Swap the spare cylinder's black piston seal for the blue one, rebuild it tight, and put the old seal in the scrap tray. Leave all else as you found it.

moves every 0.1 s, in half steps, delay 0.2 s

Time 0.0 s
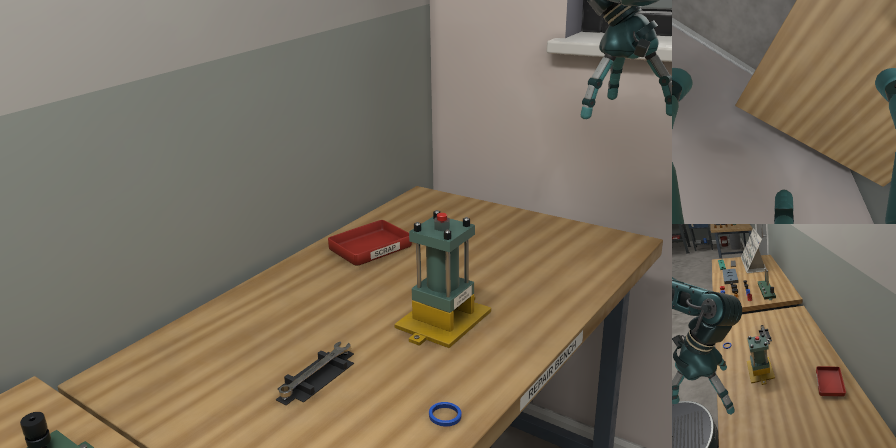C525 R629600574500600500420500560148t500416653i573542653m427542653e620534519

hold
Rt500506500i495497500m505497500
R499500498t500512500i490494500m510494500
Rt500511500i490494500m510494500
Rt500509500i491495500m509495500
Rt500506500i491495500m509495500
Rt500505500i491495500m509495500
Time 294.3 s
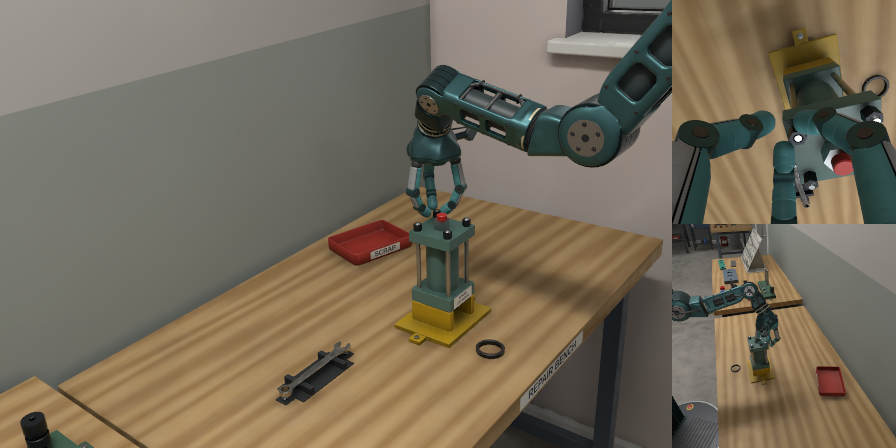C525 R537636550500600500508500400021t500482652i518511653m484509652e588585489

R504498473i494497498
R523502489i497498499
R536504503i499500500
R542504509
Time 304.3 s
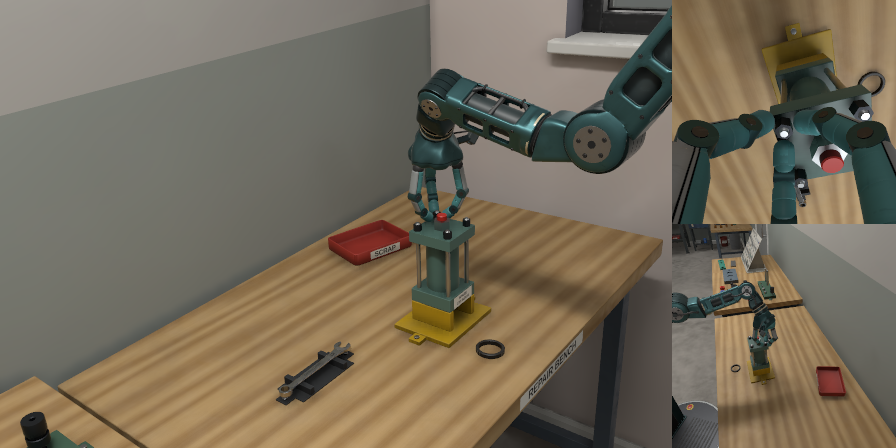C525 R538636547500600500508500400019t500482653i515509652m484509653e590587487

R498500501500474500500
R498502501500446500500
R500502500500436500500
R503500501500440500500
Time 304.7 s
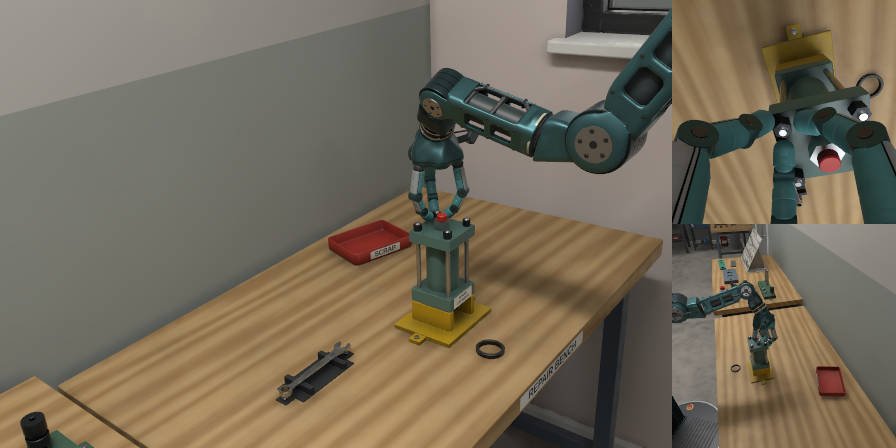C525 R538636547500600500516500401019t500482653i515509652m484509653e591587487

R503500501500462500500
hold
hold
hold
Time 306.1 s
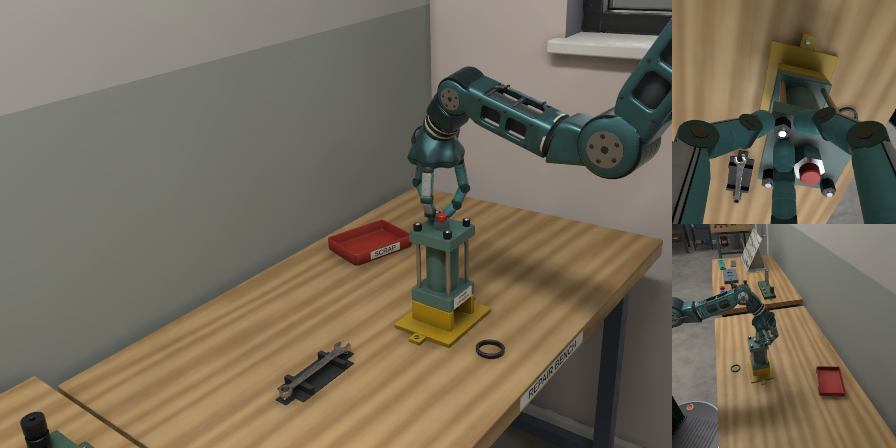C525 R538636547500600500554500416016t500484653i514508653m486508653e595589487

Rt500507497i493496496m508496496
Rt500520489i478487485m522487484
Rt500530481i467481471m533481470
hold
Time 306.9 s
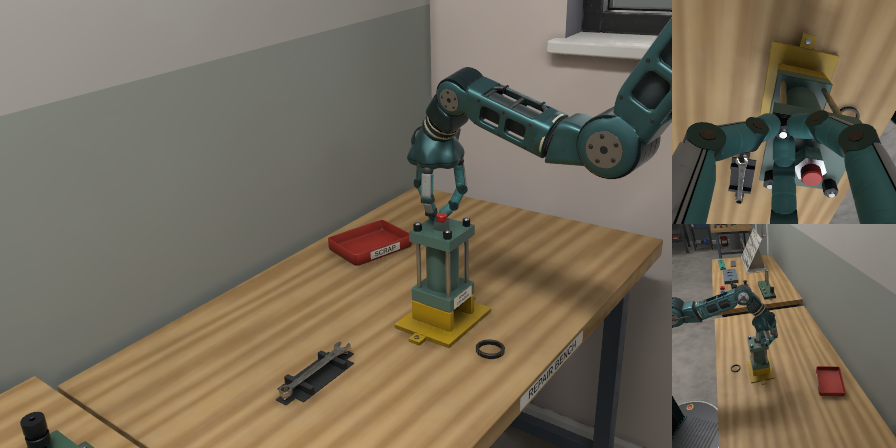C525 R538637547500600500549500413006t500488652i510506651m491505652e594589487

R502498499500590500500t500531478i465479467m535479466
R502498499502590499500
R502498499501570497500
R502498499499534498500
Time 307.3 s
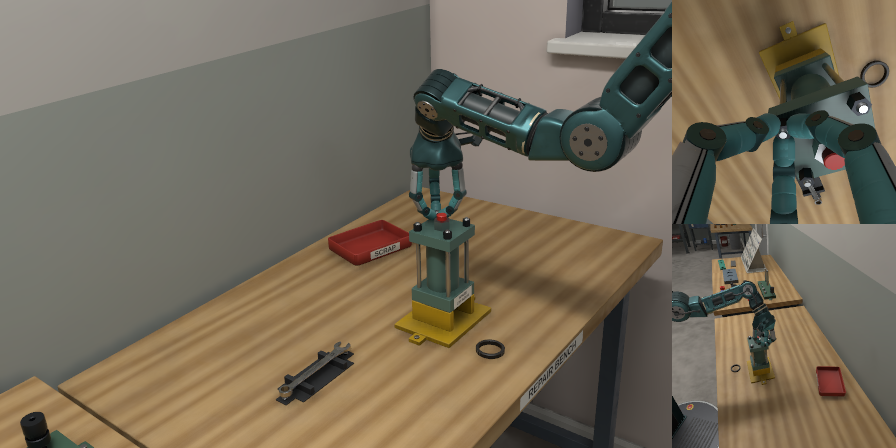C525 R538637547499600500488499401006t500488652i510506651m491505652e588585488

hold
hold
R502496499500500500500t500524485i472483477m528483476
Rt500509496i489494494m511494494
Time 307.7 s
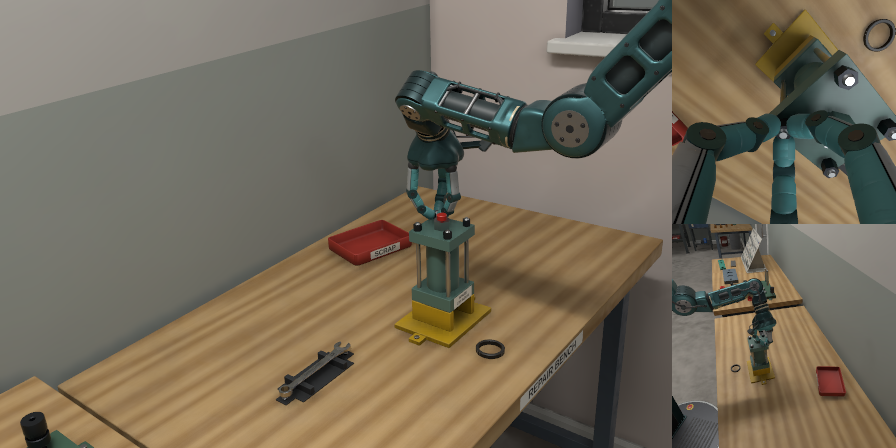C525 R538637547500600500457500410006t500488652i510506651m491505652e583581491

R502494499t500499500i501500500m500500501
R502492499t500499500m499500500
R502486499t500499499i501501499m499500499
R502480499t500498499i501501499m499500498
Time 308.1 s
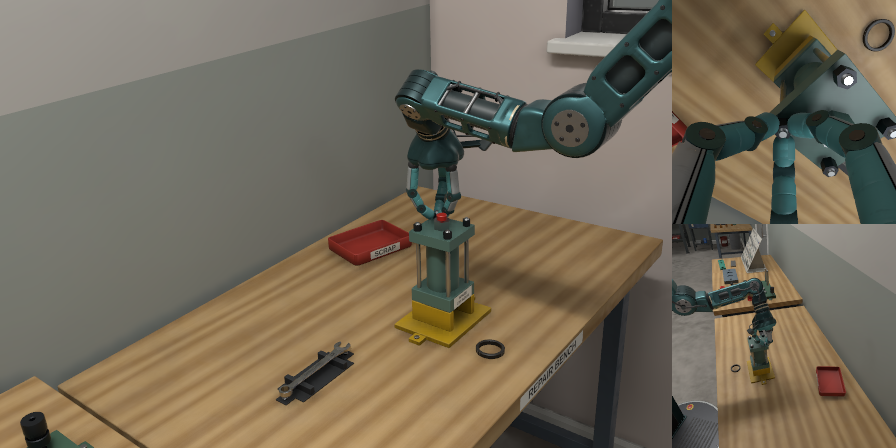C525 R538636547500600500457500410010t500486653i511507652m489506653e583581491

R502474499i503501500m498501499
R499470498500498500500t500498500i503502501m496502500
R499470496500486500500t500498501
R500474489500474500500i502501501
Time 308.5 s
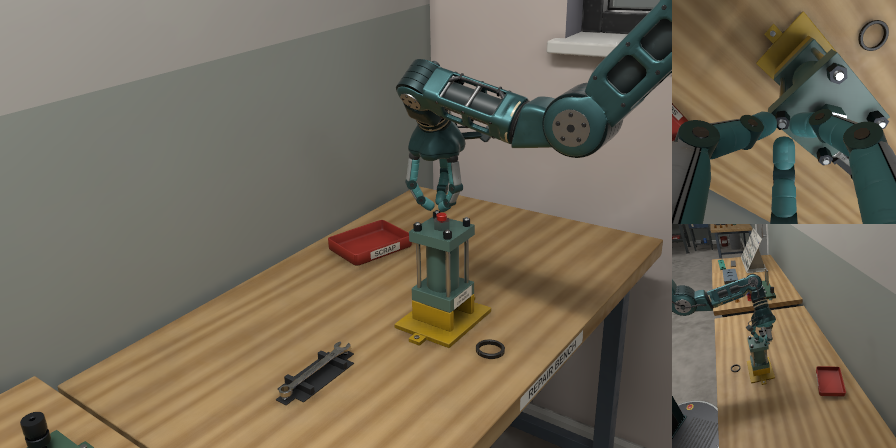C525 R539631547500600500457500410014t500484652i513507651m488507652e583581491

R503478481500466500500m498501501
R503482475500464500500
R503486471500464500500
R503492469500466500500
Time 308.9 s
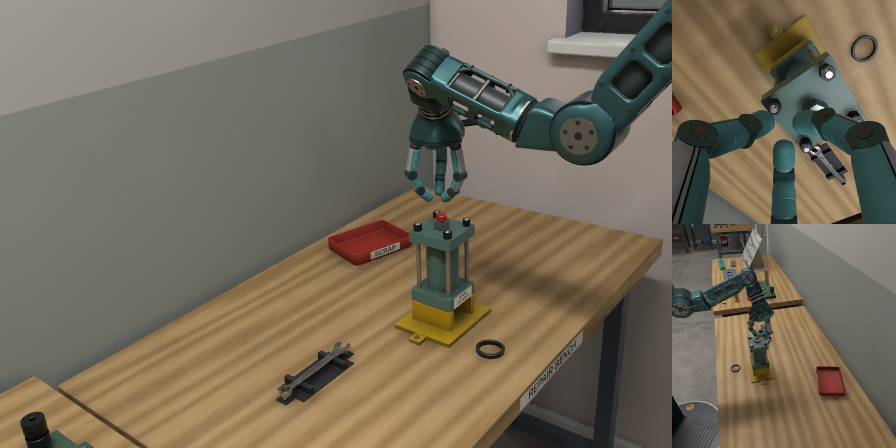C525 R539626544500600500476500403018t500482652i515509652m485509652e585583489

R503496469500466500500
R503498471500464500500
R503500471498464501500
R503502469498466501500
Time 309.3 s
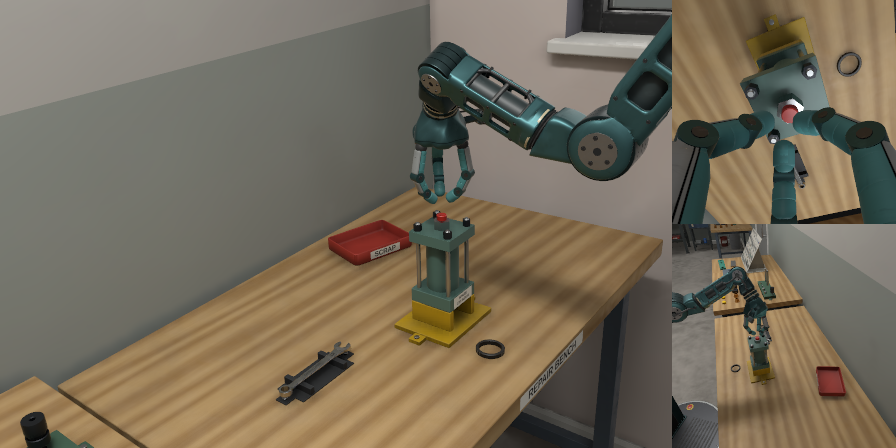C525 R539624537500600501502501400019t500482653i515509652m484509653e590588484

R503506469500466500500
R503508469500464500500
R502512471500464500500
R503516475500466500500
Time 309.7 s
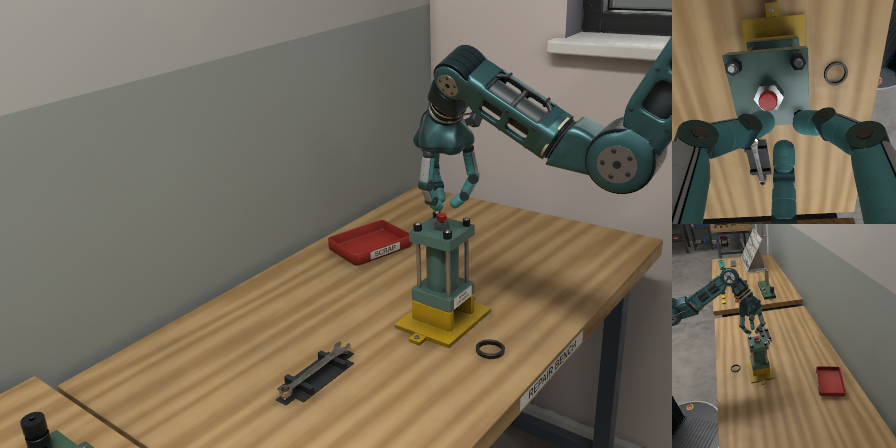C525 R540625530500600500532500405019t500482653i515509652m484509653e596592478

R503520481498468501500
R502524488498472501500
R500530494500482500500
R501534497
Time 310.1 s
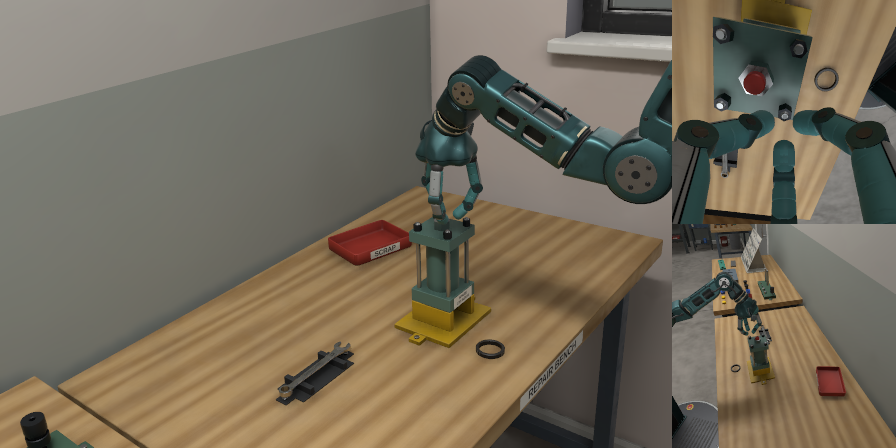C525 R540629525500600500554500416019t500482653i515509652m484509653e601594475

R500530500
R500524500
R500514500
hold
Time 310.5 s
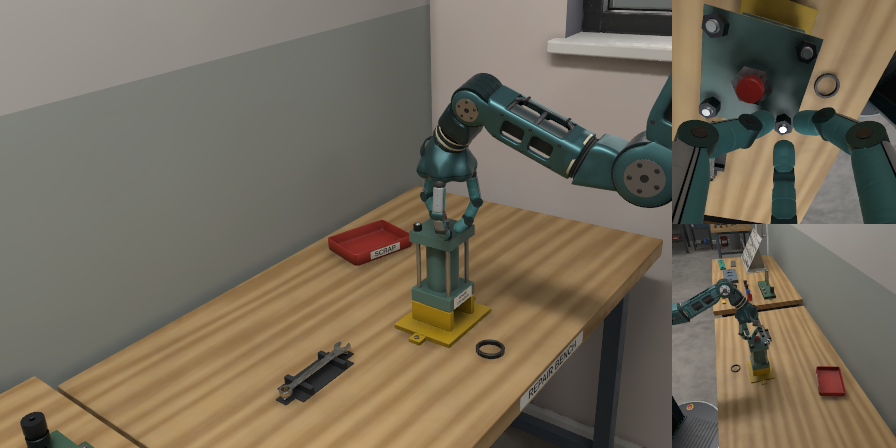C525 R540636525500600500557500418019t500482653i515509652m484509653e602595474

hold
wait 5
Rt500505500i496498500m505497500
hold
Rt500505500i496498500
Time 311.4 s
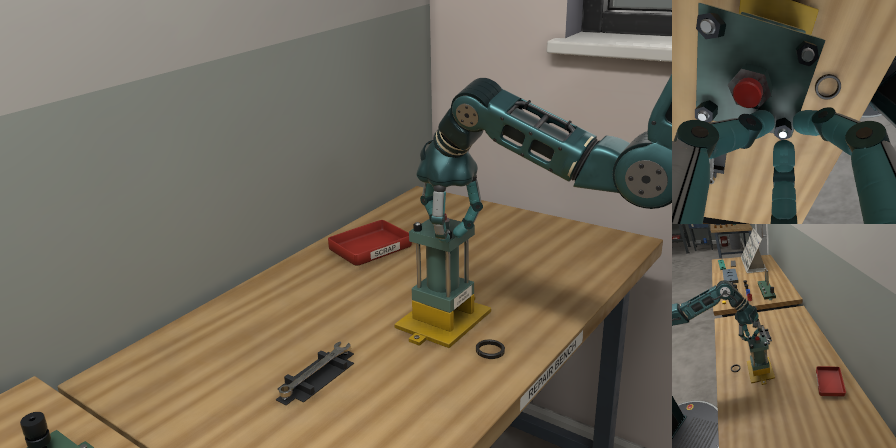C525 R540636525500600500557500418019t500482653i515509652m484509653e603595474

Rt500500499i496497500m505497500
R500500500t500507497i492495496m508495496
Rt500520489i477487484m523487483
Rt500530481i466480469m535480468
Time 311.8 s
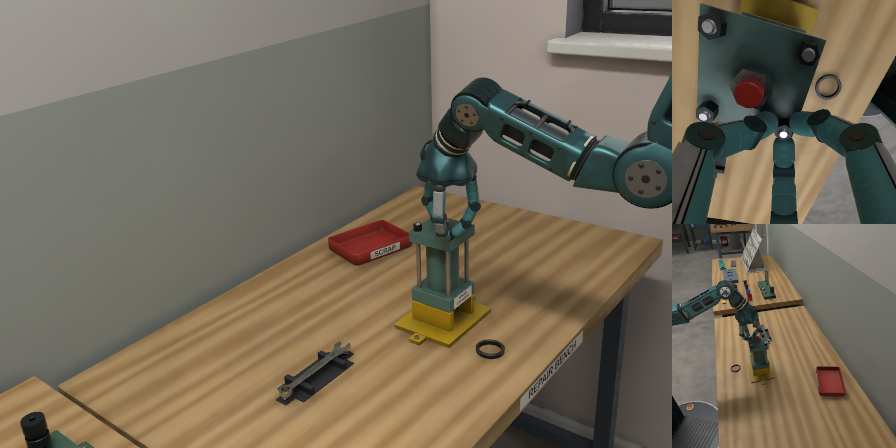C525 R540636525500600500557500418011t500485653i512507653m489507654e602595474

Rt500532477i463479464m536479464
R500498500500520500500t500526483i469482473m531482473
R500498500500558500500t500522487i474485479m526485479
R500498500500584500500
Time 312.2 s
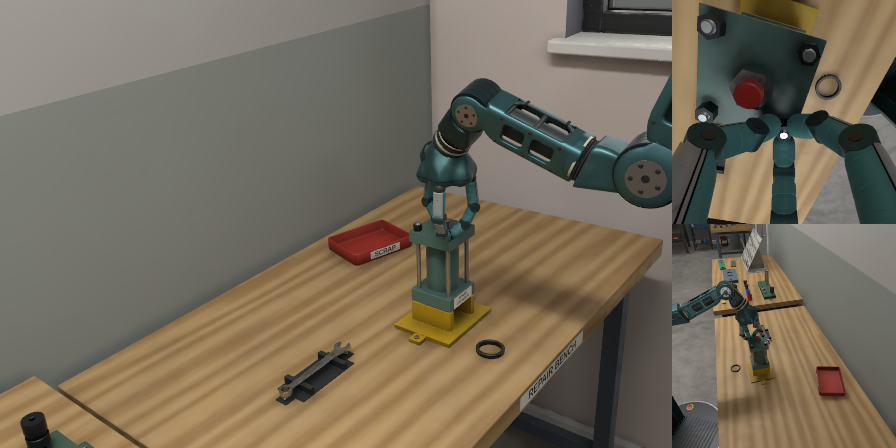C525 R540637525500600500552500414006t500488651i510506651m491505652e602595474

R500498500500592500500
R500498500500594500500
R500498500500594500500t500523485i472484477m528484477
R500496500500572500500
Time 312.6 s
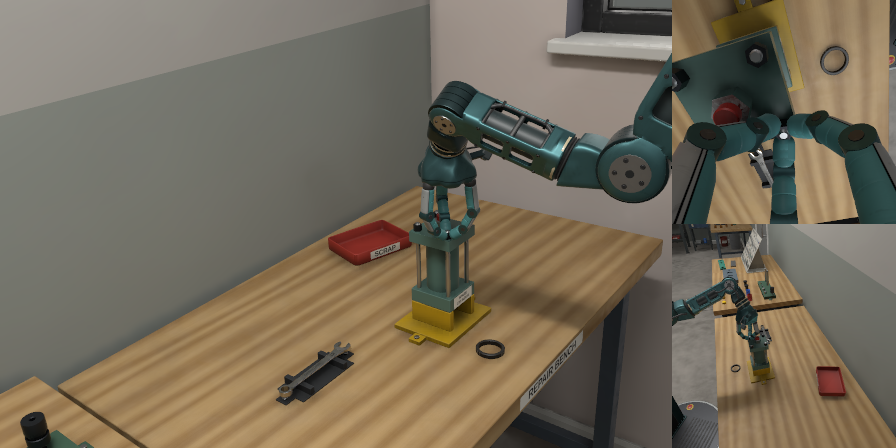C525 R540637525500600500488500401007t500488652i510506651m490506652e594592476

R500496500500534500500t500523486i473484478m527484478
Rt500522487i474484479m527485479
hold
hold
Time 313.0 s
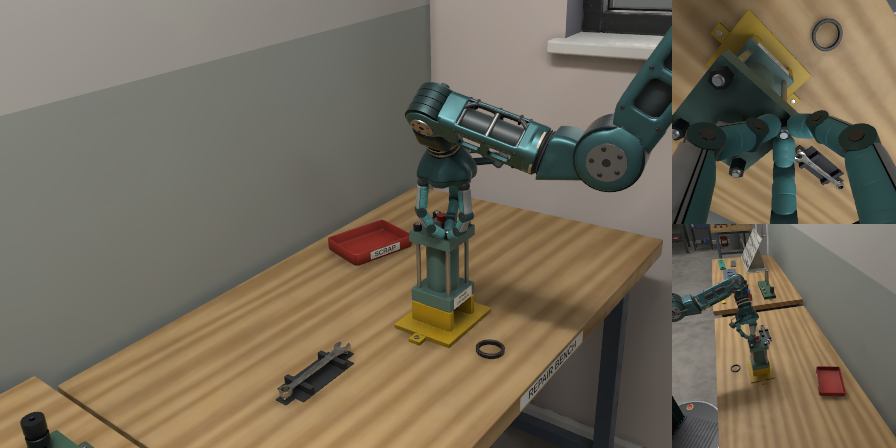C525 R540637525500600500457500410007t500488652i510506651m490506652e590589478

hold
hold
R502496499
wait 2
R502494499t500511494i486491491m515492491
R502492499t500499500i499500500m501500500
Ri501500500m499500500
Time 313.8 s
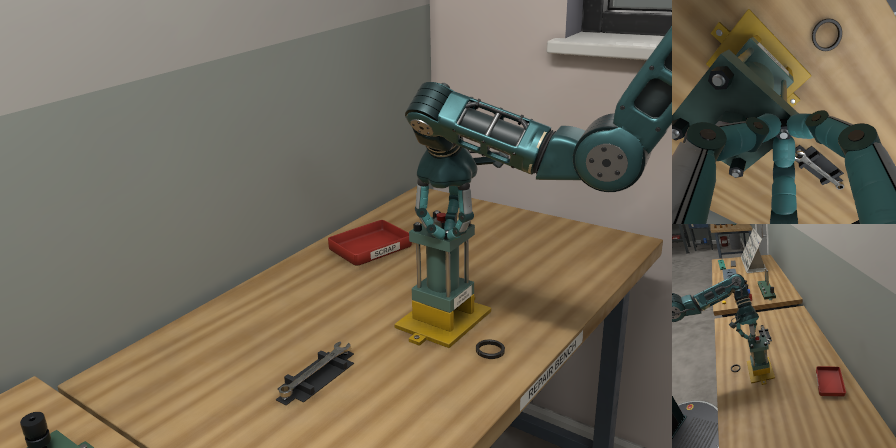C525 R540637525500600500457500410007t500488652i510506651m490506652e590589478

R502492499t500499500i501501500m499500500
R502488499t500499499i501501499m499501499
R500482500t500498499i502501499m498501499
R500474500t500497500i502501500m497502499
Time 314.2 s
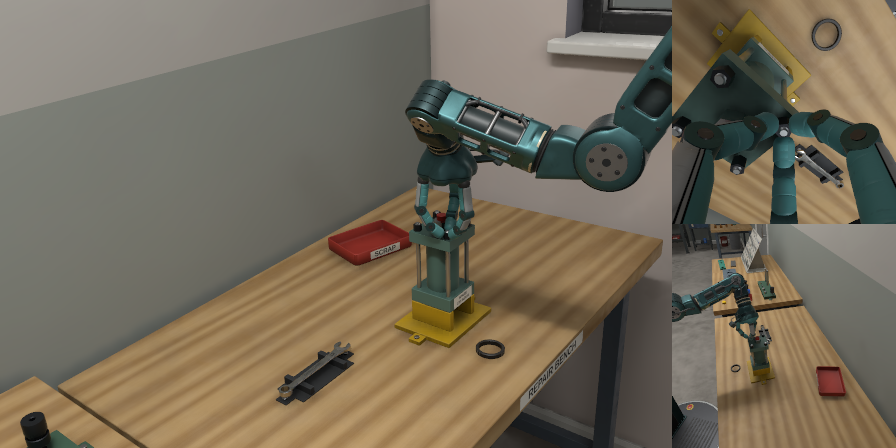C525 R540635525499600500457500410011t500486652i512507652m488507653e590589478

R498470501499498498500i502501501m497502500
R490472506499488498500t500498501i502501501
R480476514500476500500
R474484521500468500500
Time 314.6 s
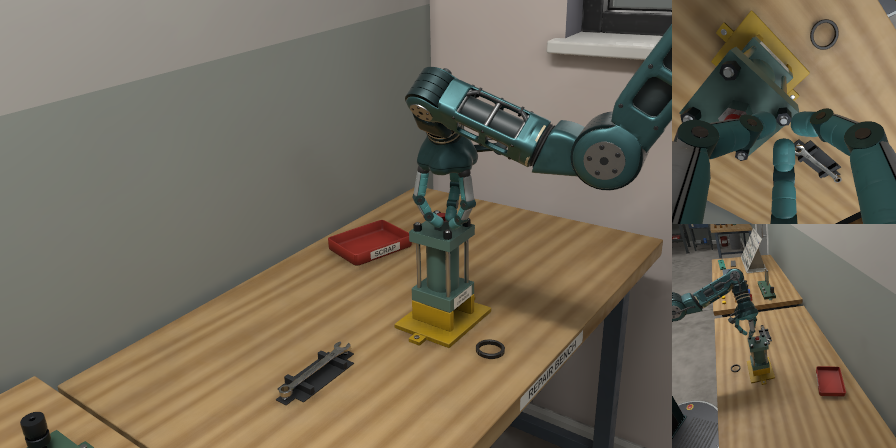C525 R540630525500600500458500409016t500483652i514508652m486508652e588589478

R470494527500466500500
R468500528500464500500
R468504528501466502500
R473510524501468502500
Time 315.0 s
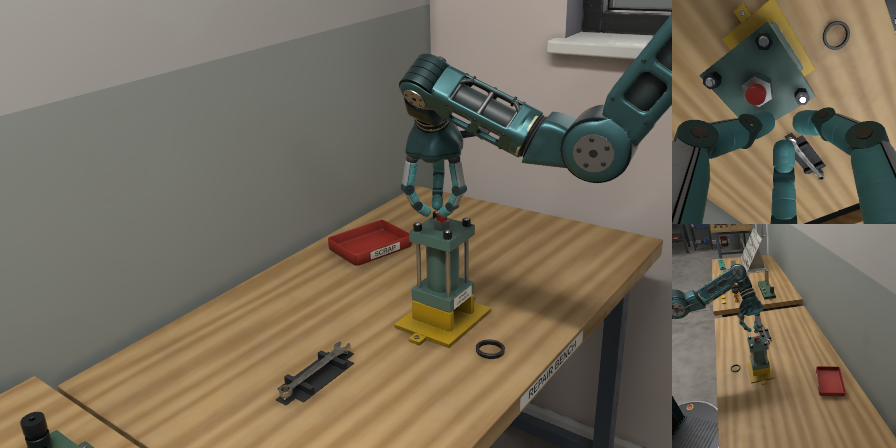C525 R534627531500600500481500402018t500482652i515509652m485509652e585586482

R479518517501472502500
R488528509500482500500
R496532501
R500530500
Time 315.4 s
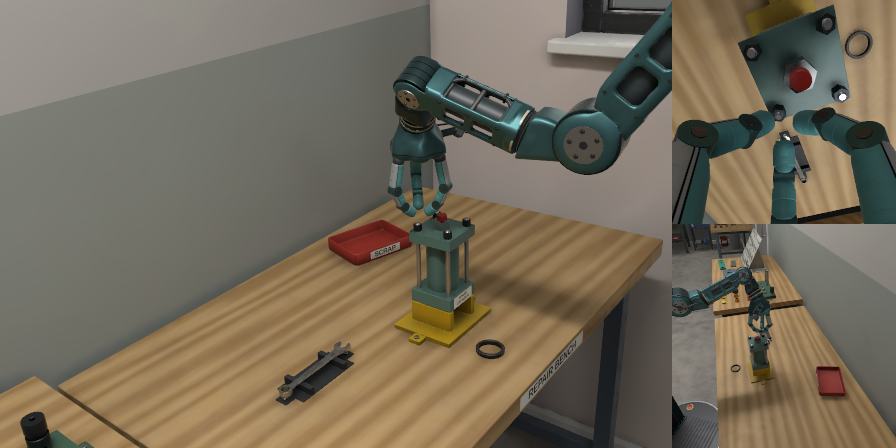C525 R528630535500600500504500400018t500482652i515509652m485509652e584585484

R500526500
hold
R502504499
hold
